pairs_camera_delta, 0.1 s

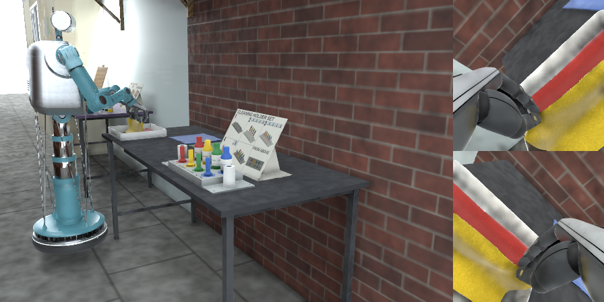R -568 -196 2781, 2 97 23, 87 -14 48, 0, tips 15 41 122, 19 57 125, 5 55 124. L -667 -235 2949, 3 97 24, -87 14 -47, 0, tips 17 -45 122, 21 -58 125, 5 -53 123. Base. Camera 532, 0 -98 -22

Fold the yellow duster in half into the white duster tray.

R: position x=+10 y=+8 z=+8 rotation rx=+0.3 ry=+0.2 rz=-0.8 grip=-1 thumb thumb_x=+3 thumb_y=+20 thumb_z=-9 index index_x=+0 index_y=-16 index_z=-7 middle middle_x=+0 middle_y=-5 middle_z=-2 | L: position x=+11 y=+9 z=+8 rotation rx=+0.5 ry=-0.4 rz=-0.6 thumb thumb_x=+1 thumb_y=-17 thumb_z=-8 index index_x=-1 index_y=+17 index_z=-7 middle middle_x=+0 middle_y=+3 middle_z=-2
